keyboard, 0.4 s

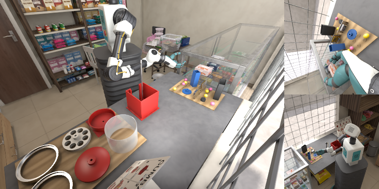R 278 370 912, 84 -14 53, 45 72 -52, 57, tips 15 11 124, 24 83 125, 7 83 125, -10 40 66, -21 39 60. Base. Camera 584, -2 61 79, 100 3 0

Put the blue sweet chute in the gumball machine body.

> d23 f9 s14 i12 e9 j8 x1
